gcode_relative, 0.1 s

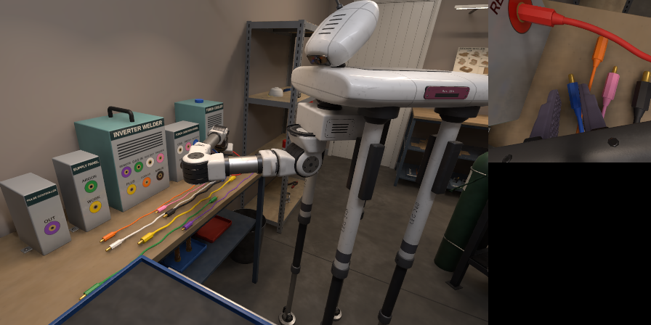R 462 -467 36, -13 -55 -82, -98 22 0, 24. Base. Camera 613 780 558, -19 -90 -39, -98 19 3

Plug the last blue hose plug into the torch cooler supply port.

G91 G1 X0.4 Y-0.4 Z-1.6
